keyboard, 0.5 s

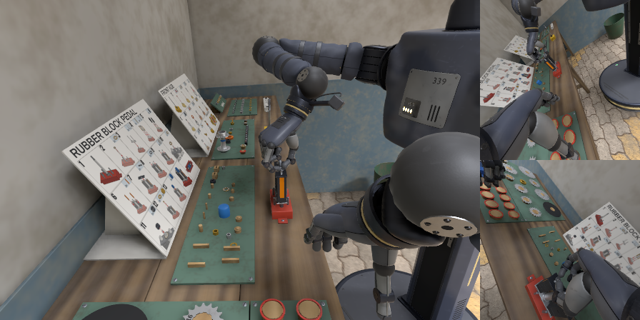R 74 323 618, 0 100 0, -89 0 -46, 1, tips 17 34 107, 19 56 108, 7 44 67, -10 42 60, -22 40 54. L 133 306 282, -1 100 0, 20 0 -98, 96, tips 15 12 123, 21 -106 124, 4 -106 125, -13 -107 122, -28 -104 102. Base. Camera 447, -3 42 91, 100 7 0

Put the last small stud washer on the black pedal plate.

R> a1 f4 x1 thumb 0 -2 0 middle 0 0 1
